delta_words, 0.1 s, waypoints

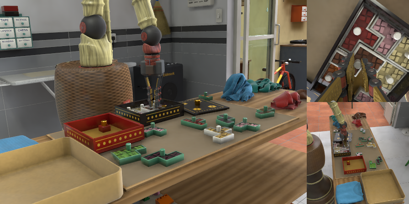R -11 317 1280, 0 100 1, -96 0 29, 14. Base. Camera 398, -1 24 97, 100 4 0

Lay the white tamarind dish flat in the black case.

R down 8 close 14 B500499500
